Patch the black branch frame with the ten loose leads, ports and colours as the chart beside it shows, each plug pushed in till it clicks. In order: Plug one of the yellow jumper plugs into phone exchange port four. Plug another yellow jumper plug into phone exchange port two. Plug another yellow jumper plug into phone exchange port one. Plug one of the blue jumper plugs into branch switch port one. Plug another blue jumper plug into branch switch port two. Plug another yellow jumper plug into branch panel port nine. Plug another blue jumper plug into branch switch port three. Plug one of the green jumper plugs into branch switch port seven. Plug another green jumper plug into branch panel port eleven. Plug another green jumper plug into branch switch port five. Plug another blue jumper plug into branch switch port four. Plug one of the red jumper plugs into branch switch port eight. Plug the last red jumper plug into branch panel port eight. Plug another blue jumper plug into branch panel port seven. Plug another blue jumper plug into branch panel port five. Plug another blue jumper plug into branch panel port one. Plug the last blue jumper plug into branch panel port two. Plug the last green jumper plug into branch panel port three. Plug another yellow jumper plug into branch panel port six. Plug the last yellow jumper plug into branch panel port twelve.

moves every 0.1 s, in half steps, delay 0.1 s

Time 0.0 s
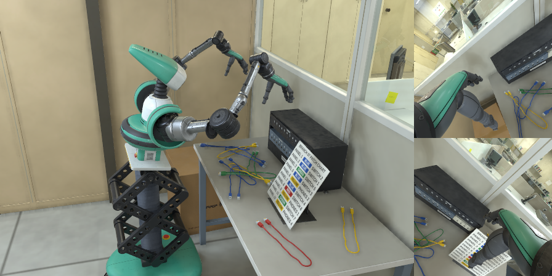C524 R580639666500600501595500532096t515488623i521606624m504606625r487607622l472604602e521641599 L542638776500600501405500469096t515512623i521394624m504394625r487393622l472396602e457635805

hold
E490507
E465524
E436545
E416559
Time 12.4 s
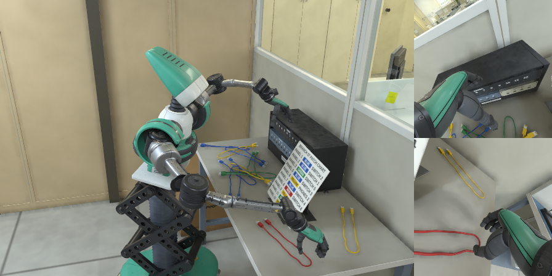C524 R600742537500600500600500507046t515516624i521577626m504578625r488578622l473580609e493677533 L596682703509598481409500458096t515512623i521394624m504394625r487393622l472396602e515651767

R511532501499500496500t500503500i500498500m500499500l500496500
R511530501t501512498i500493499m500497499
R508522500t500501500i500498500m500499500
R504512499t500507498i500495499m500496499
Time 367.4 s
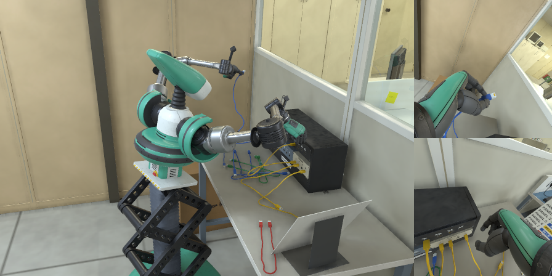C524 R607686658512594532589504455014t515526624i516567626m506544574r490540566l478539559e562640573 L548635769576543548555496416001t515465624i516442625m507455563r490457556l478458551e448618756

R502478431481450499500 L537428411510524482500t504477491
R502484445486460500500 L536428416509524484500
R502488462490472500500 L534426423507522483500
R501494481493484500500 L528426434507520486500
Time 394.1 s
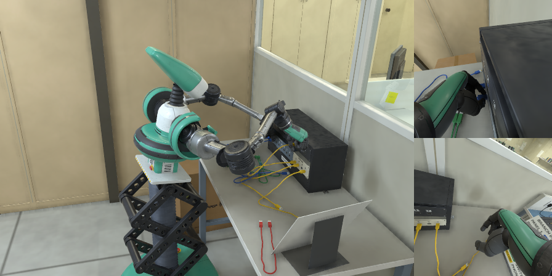C524 R601682629507598520596499473014t515526624i516567626m506544574r490540566l478539559e533654552 L596729757548586517539496408000t507460621i515439626m507455563r490457556l478458550e508661751

L500506496t500501500i500499500
Lt500502500i500499500
Lt500503500i500500499
Lt500503500i500500499
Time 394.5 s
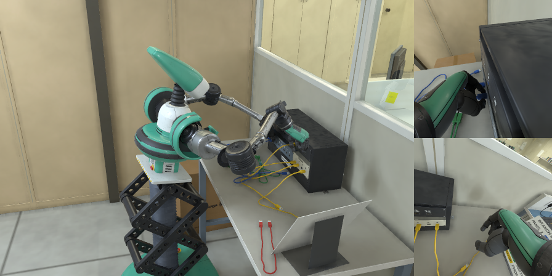C524 R602682629506598520596499473014t515526624i516567626m506544574r490540566l478539559e533654552 L596730757549586516538496408001t507461621i515434627m507455563r490457556l478458550e507661752

Lt500504500i500498499
hold
R499500502 L498498499
R498504510503498499500 L496492500
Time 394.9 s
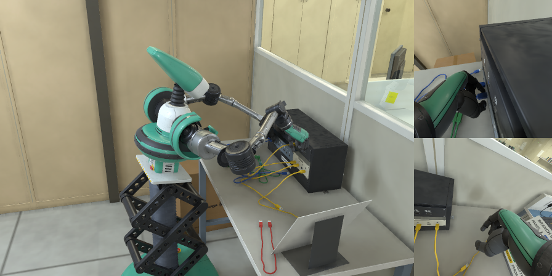C524 R602682629506598520596499473014t515526624i516567626m506544574r490540566l478539559e533654552 L596730756549586516538496408007t507465621i515432626m507455563r490457556l478458550e507661752

R495508524508496497500 L489482499i500501500
R491516544515492496500 L479470497500502500500t501501501m500501502r500501501l500501501
R489524563522490495500 L470458499500504500500t504503502i500502500m500501505r500500503l501503503
R487526571525488494500 L452446509500512504500t506504502i500502500m500502507r500501504l500501504
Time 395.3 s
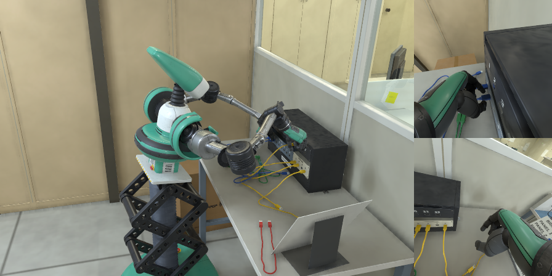C524 R601684636507596527597499477014t515526624i516567626m506544574r490540566l478539559e534655553 L593726756549585516537496407007t507466622i515433626m507456564r490457557l478459551e506658754

R488526569523488493500 L435436521500520509500t506506502i500499500m499501507r500501503l501502504
R490520555518490495500 L417432537499528513500t504505501i500499500r500503504l501501505
R492512536513494495500 L406432547500536515500m500499503r500502504
R496504518 L400432555499540517500m500500502l500499503
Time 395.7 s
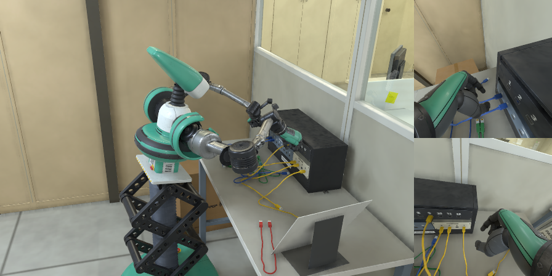C524 R599689649508591541599498484014t515526624i516567626m506544574r490540566l478539559e536655554 L579713761546588508523497403012t514472624i515432626m506457572r490460562l479461557e493649767

L397432556501542518500t501501500m500500502r500500502l500500502
R498500499502500501500 L397432556501542518500m500500502r500500502e353486551
L398434554503542517500r500500502e353502538
L398432554505542518500e359520525
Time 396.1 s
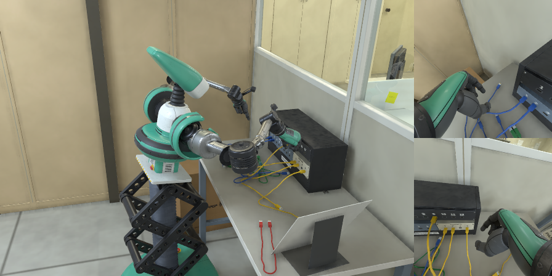C524 R599690650509590544599498485014t515526624i516567626m506544574r490540566l478539559e536655554 L558699772536593496493499400014t515473624i515432626m506457574r490460565l479461559e464643781

L400434555507542519500e368536514
L409440548506538516500e388540504
L422450541505532513500e411538497
L445464529504524511500
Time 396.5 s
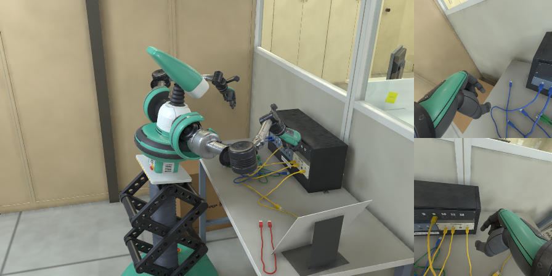C524 R599689650509589544599498485014t515526624i516567626m506544574r490540566l478539559e536655554 L538686782524597492466501406014t515473624i515432626m506457574r490460566l479461559e437649784

L465476519501516507500
L484488510
hold
hold
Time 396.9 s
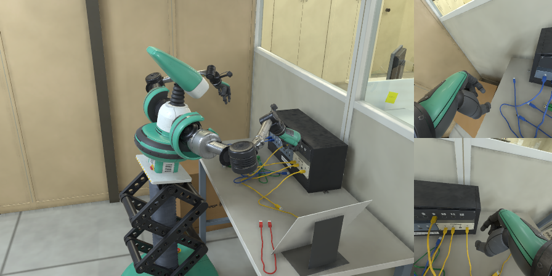C524 R599690650509590544599498484014t515526624i516567626m506544574r490540566l478539559e536655554 L531682786519598491457500410014t515473624i515432626m506457574r490460566l479461559e428654783

hold
B500503500
B499510502
B497520505
L495502506 B495530508
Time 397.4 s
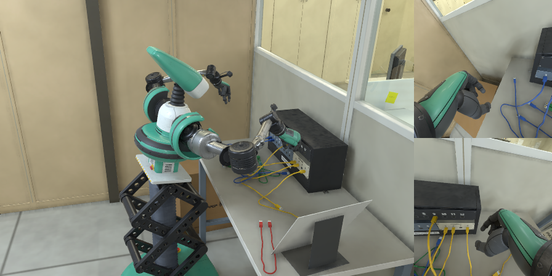C524 R599690651508589544599498485014t515526624i516567626m506544574r490540566l478539559e535655555 L530682786519598491457500410014t515473624i515432626m506457574r490460566l479461559e427654785

B494539509
B494547511
B493551512
B492553513
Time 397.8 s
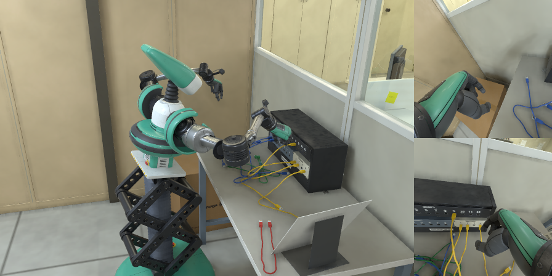C524 R590690668507589544599498487014t515526624i516567626m506544574r490540566l478539559e529655570 L518682802519598491460500409014t515473624i515432626m506457574r490460566l479461559e416654797

B492553513
B493551512
B494546511
B495539509
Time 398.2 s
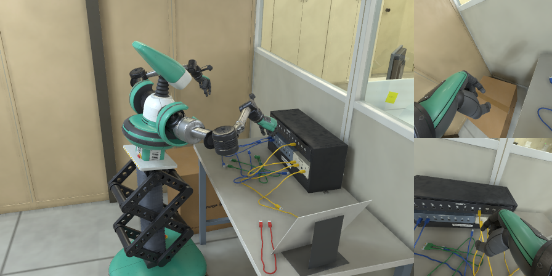C524 R577689692506590544600498491014t515526624i516567626m506544574r490540566l478539559e520655591 L500682823520598492463500407014t515473624i515432626m506457574r490460566l479461559e398654813

B496530507
B497520505
hold
hold
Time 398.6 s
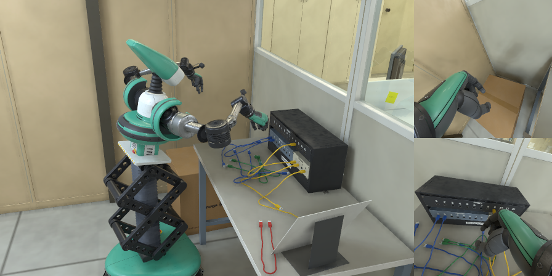C524 R569689706505590544600498493014t515526624i516567626m506544574r490540566l478539559e515655604 L490682835520598492465499406014t515473624i515432626m506457574r490460566l479461559e388654823

R505502496
hold
hold
hold
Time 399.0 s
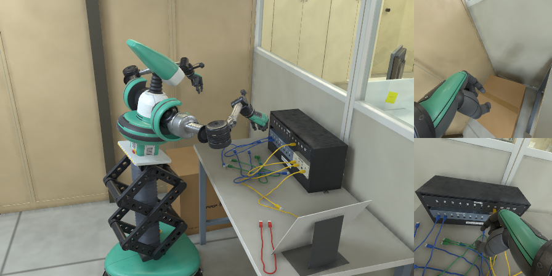C524 R569690706505589544600498493014t515526624i516567626m506544574r490540566l478539559e515655605 L490682834520598493465500406014t515473624i515432626m506457574r490460566l479461559e388654824

hold
hold
R501502498 L501500498
R500510500e503520502 L502512501e504518505
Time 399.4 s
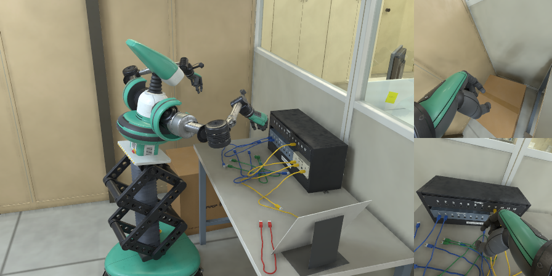C524 R569690706505590544600498493014t515526624i516567626m506544574r490540566l478539559e515655605 L489682835520598492465500406014t515473624i515432626m506457574r490460566l479461559e388654824

R501528503e508548502 L502528501499500502500e508544507
R502548501499500502500e512570502 L501548503e511566509
R504556500499500502500e511580501 L503556502e508576509
R503560499e511582501 L502560501e507580508
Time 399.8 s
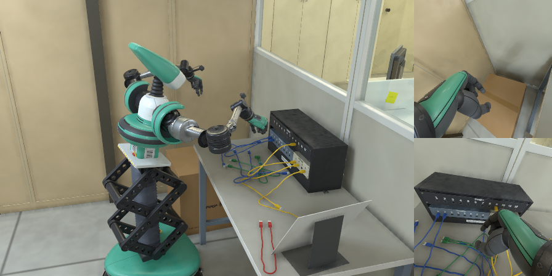C524 R569695706504590544600498493014t515526624i516567626m506544574r490540566l478539559e516663605 L490688835519598492465499406014t515473624i515432626m506457574r490460566l479461559e389662825

R500562500e509580500 L500562500e507578508
R498554499e507572500 L498556499e506572506
R500544500e506566501 L498546499e504564505
R498532499e506560501 L498532499e506560506
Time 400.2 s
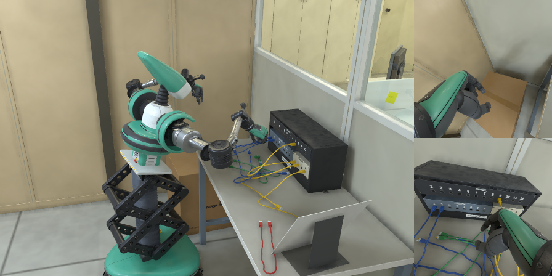C524 R570709706504590544600499493014t515526624i516567626m506544574r490540566l478539559e518679605 L490701835519598492465499406014t515473624i515432626m506457574r490460566l479461559e390678826

R498518499501500498500e506550501 L498516499501500498500e508550507
R497500501 L497502498
R498494499 L497492498
hold
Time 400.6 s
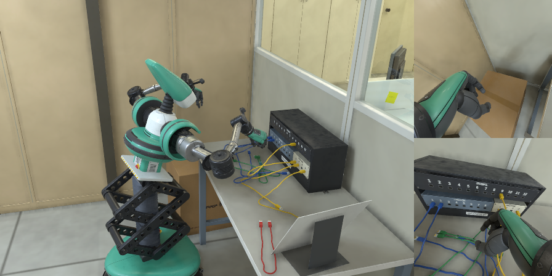C524 R569713706505590544600498493014t515526624i516567626m506544574r490540566l478539559e519689605 L490706835520598492465500406014t515473624i515432626m506457574r490460566l479461559e391688827

hold
hold
R512508516503498499500
R518514533505496499500
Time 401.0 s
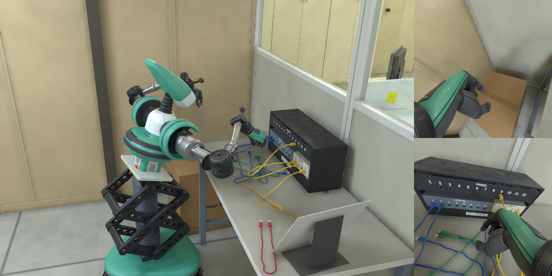C524 R569712706505589544600498493014t515526624i516567626m506544574r490540566l478539559e519689605 L489705835520598492465500406014t515473624i515432626m506457574r490460566l479461559e391687827

R509532556510494499500
R495552573514492499500
R482570589519492499500
R473576595522490499500
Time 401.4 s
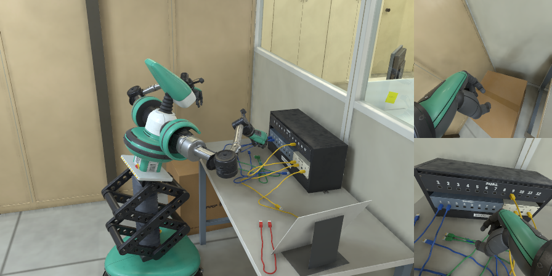C524 R571719717503586550600498497014t515526624i516567626m506544574r490540566l478539559e525692610 L489705835520598492465500406014t515473624i515432626m506457574r490460566l479461559e391687827

R466578591520490498500
R468572581517492498500
R476560567514494499500
R488548553510496499500
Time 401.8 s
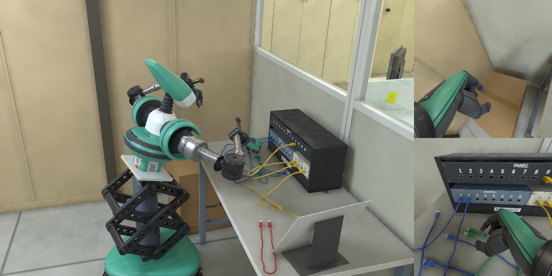C524 R565734736500579561600497503014t515526624i516567626m506544574r490540566l478539559e532700620 L490705835520598492465500406014t515473624i515432626m506457574r490460566l479461559e391687827

R496534532
R499520518e509506517
R499508506
hold
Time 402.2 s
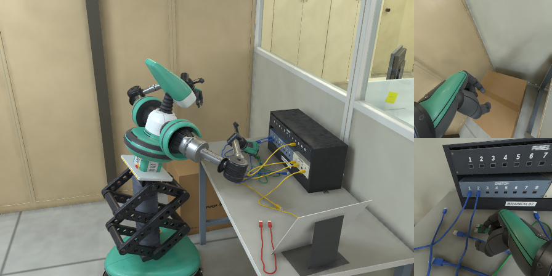C524 R564741744500577564600497505014t515526624i516567626m506544574r490540566l478539559e535705625 L490705835520598492465500406014t515473624i515432626m506457574r490460566l479461559e391687827

hold
hold
R501502510
R502504524
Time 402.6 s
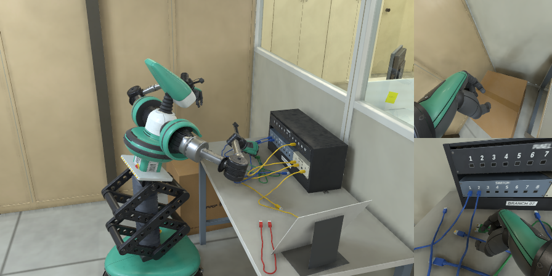C524 R563742744500576564600496505014t515526624i516567626m506544574r490540566l478539559e535705626 L490705835520598492465500406014t515473624i515432626m506457574r490460566l479461559e391687827

R503510543
R503512555
R503516559
R502518557t500503500i499497500
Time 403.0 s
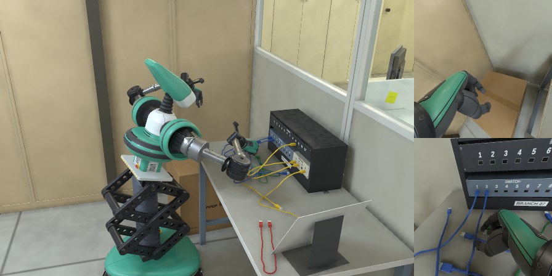C524 R564744753499577564600497505014t515526624i516567626m506544574r490540566l478539559e538708634 L490705835520598492465500406014t515473624i515432626m506457574r490460566l479461559e391687827

R500522544t500505500i500495500
R500526528500502500500t500505500i500494500
R501524514t500504500i500494500
R500520507t500504500i500494500
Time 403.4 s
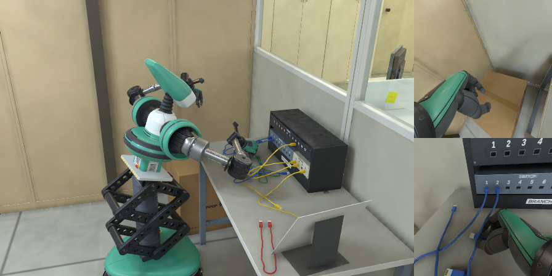C524 R564749762500577564600497504007t515531624i515562626m506544574r490540566l478539559e541713643 L490705835520598492465500406014t515473624i515432626m506457574r490460566l479461559e391687827

R500510504t500504500i501494500
R499506502t500500499i500498500
Rt501510497i502488496m500500499r500500499l501500499
R500506500t502519494i504479492m500500497r500500497l501501498
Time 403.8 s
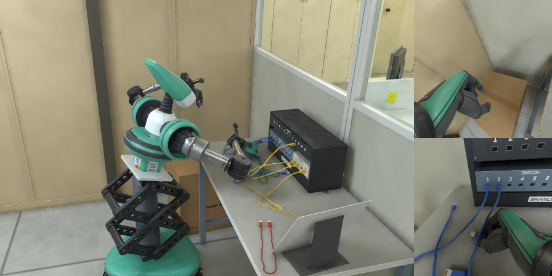C524 R564750762500576564600497504003t515533624i516559626m506544574r490540566l478539559e541714644 L489705835520598492465500406014t515473624i515432626m506457574r490460566l479461559e391687827

Rt502525491i505474488l501501497
R500504500m500500497r500500497
Rm500500497r500500497l500500498
Rm500500497l500500498
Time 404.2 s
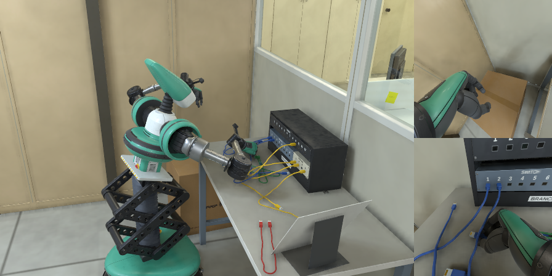C524 R564751762500576565600497504001t516534624i516557626m506544570r490540562l479540556e541714644 L489705835520598492465500406014t515473624i515432626m506457574r490460566l479461559e391687827

Rm500500497r500500497l500500498
R500502493500502500500
R497500485500506500500m500500497r500501497l500501498
R497496468498510499500
R496490454498514499500
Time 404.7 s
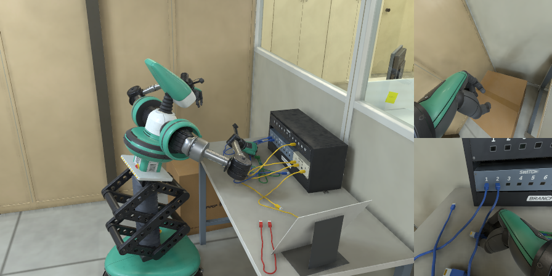C524 R564751761501576565600497502001t516534624i516557626m506544567r490540559l479540554e540714643 L489705835520598492465500406014t515473624i515432626m506457574r490460566l479461559e391687827

R495484440501516498500t502521492i504478491m500500497r500501498l500501498
R494480434503518499500t502519493i504481492
R491468439507516500500t502521492i504478491m500501498r500501499
R488454452512514500500t502523491i502476489r500502499
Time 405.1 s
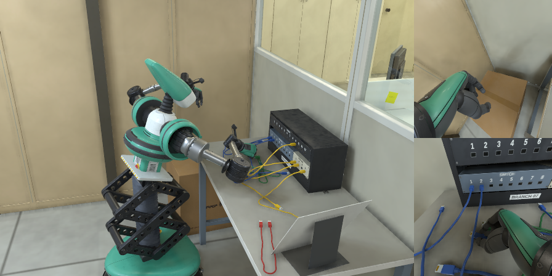C524 R564748750509576564600496491001t515534624i518557626m506544563r490541557l478541551e538712635 L490705835520598492465500406014t515473624i515432626m506457574r490460566l479461559e391687827

R485434470517512498500t504524491i501475488
R484418488523510497500
R481408505528506495500
R477406519530502496500t506521492i504478490e507484504
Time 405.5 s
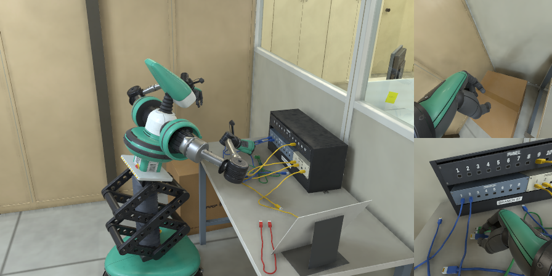C524 R561735743516568572598496482001t511535624i516557626m506545563r490543556l478542551e536709628 L490705835520598492465500406014t515473624i515432626m506457574r490460566l479461559e391687827

R475406536530498496500t505514496i503485494e514488520
R473406547528494495500t505511497i502488496e520494534
R473408556526494494500t504511497e523500548
R472414560525494496500t503513496i501487495e525502561
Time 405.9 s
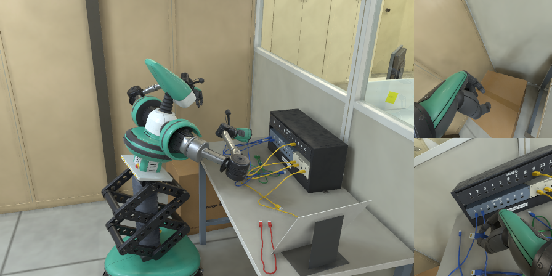C524 R556715750517551584598497482002t513534624i517557626m506545563r490543556l478542551e538706631 L490705835520598492465500406014t515473624i515432626m506457574r490460566l479461559e391687827

R472414565524494498500t502512496
R471418566523496497500t502513496i502486495
R473416563520496498500t502512497i502487496
R474414557520496498500
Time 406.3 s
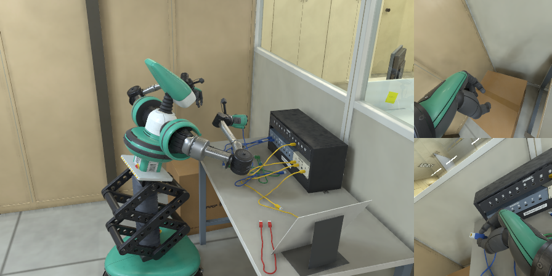C524 R550696763515535592599498485002t513534624i516557626m506545563r490543556l478542551e543706646 L490705835520598492465500406014t515473624i515432626m506457574r490460566l479461559e391687827

R480410544520498498500t502512496
R485408531518500497500
R489414515517500498500
R493424505515498497500
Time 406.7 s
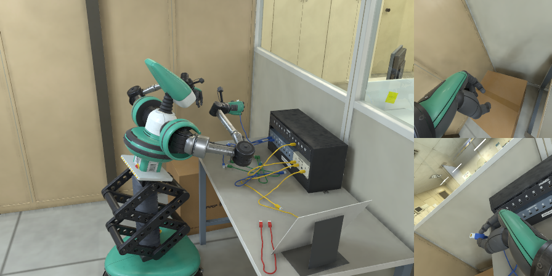C524 R546678773514523596599498486002t512534624i517557626m506545563r490543556l478542551e546703660 L490705835520598492465500406014t515473624i515432626m506457574r490460566l479461559e391687827

R496444500510500499500
R498462499507500500500t501512496
hold
R500494500
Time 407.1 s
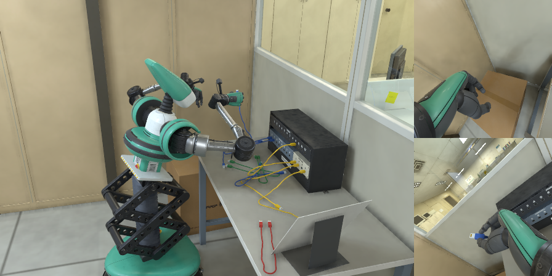C524 R545665773514515598599499486002t512534624i517557626m506545563r490543556l478542551e547699663 L490705835520598492465500406014t515473624i515432626m506457574r490460566l479461559e391687827

hold
hold
hold
hold
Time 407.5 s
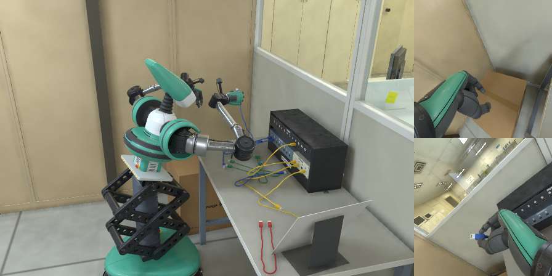C524 R545664774513514598599499487002t511534624i517557626m506545563r490543556l478542551e547699663 L490705835520598492465500406014t515473624i515432626m506457574r490460566l479461559e391687827

hold
hold
hold
hold
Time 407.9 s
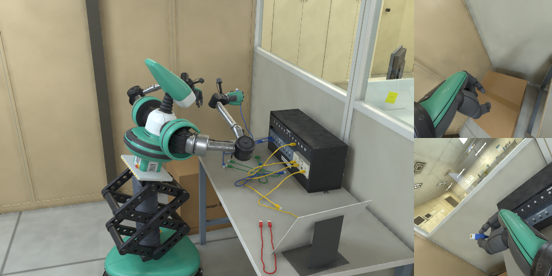C524 R545664774513514598599499487002t511534624i517557626m506545563r490543556l478542551e547699663 L490705835520598492465500406014t515473624i515432626m506457574r490460566l479461559e391687827

hold
hold
R492498498500496500500
R482496495501492498500t501512497
R471494490503488499500
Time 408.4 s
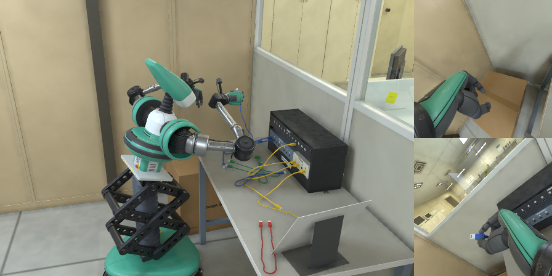C524 R544664773512514598599499488002t511534624i517557626m506545563r490543556l478542551e547699663 L490705835520598492465500406014t515473624i515432626m506457574r490460566l479461559e391687827

R459490488503482499500
R446486485503474502500
R434480483503468502500
R424472480504462500500t504513496i502486494
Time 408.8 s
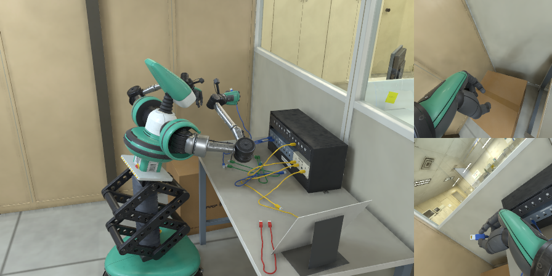C524 R536662771500512599600499500002t509534624i517557626m506545563r490543556l478542551e547700660 L490705835520598492465500406014t515473624i515432626m506457574r490460566l479461559e391687827

R416464477504458500500
R418454478504456500500
R421444480503458502500t504516495i502485494
R433432485503464502500t504519494i502483493
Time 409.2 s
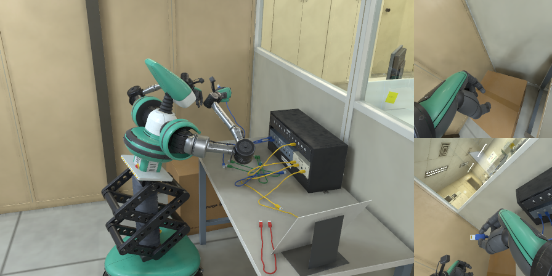C524 R518655767472509596596499528002t509534624i517556625m506545563r490543556l478542551e546699655 L490705835520598492465500406014t515473624i515432626m506457574r490460566l479461559e391687827

R444420489503470502500t505521493i503481492
R458410492502476501500t506523492i504478491e505450524
R471404495502484501500t507525490i503477489e502442529
R485398498504494500500t508523491i499479490e499436534
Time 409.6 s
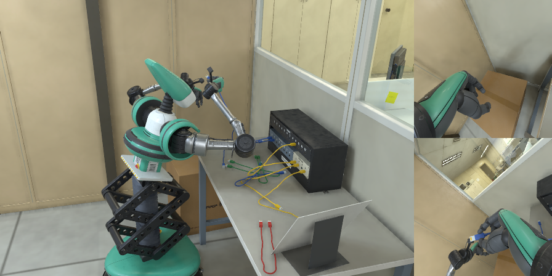C524 R506640764452507588588499548000t508536623i521555625m506545563r490543556l478542551e547691658 L490705835520598492465500406014t515473624i515432626m506457574r490460566l479461559e391687827

R496396502504502500500t510523492i503477489
R506398506503512502500t511520493i504480491
R512398507503518502500t510518494i503482492
R516404509504524500500t510516495i503485494
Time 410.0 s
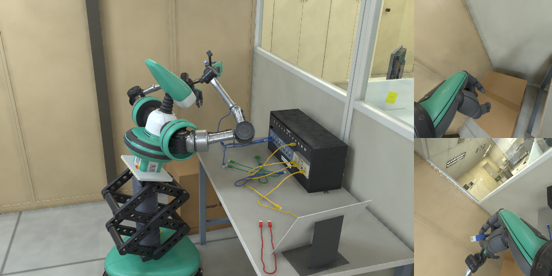C524 R504619764452504588588499548000t507535623i516555625m506545563r490543556l478542551e546677665 L490705835520598492465500406014t515473624i515432626m506457574r490460566l479461559e391687827

R519410511506526501500t508515496i503487495
R518422513503528502500t506518494i502485494
R518432513503526502500t505521493i501483493
R515446511504522500500t505523492i502480491
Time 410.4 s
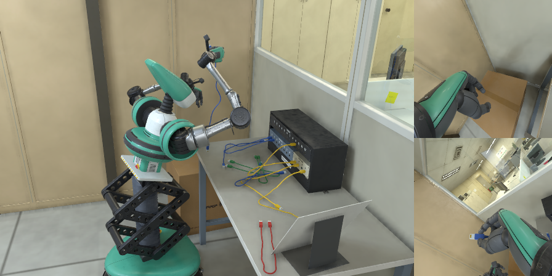C524 R508600767468502595595499532002t511534624i518556626m506545563r490543556l478542551e541662671 L490705835520598492465500406014t515473624i515432626m506457574r490460566l479461559e391687827

R512458507503518499500t505520493i503482492
R510470503502514501500t505517494i501484493
R505478503502510501500t505511497i499489496
R503490502
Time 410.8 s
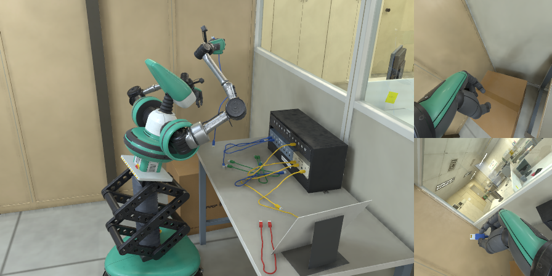C524 R512590769481500598598499519002t510534624i516557626m506545563r490543556l478542551e536652674 L490705835520598492465500406014t515473624i515432626m506457574r490460566l479461559e391687827

hold
hold
hold
hold
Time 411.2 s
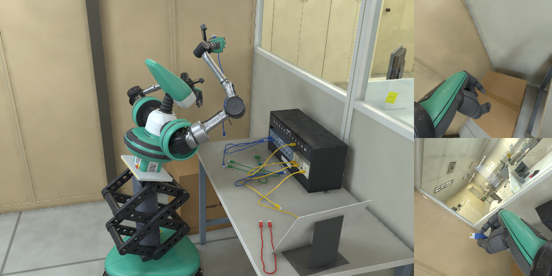C524 R512590769482500598598499518002t512534624i516557626m506545563r490543556l478542551e535652675 L490705835520598492465500406014t515473624i515432626m506457574r490460566l479461559e391687827

hold
Rt502512496
hold
hold
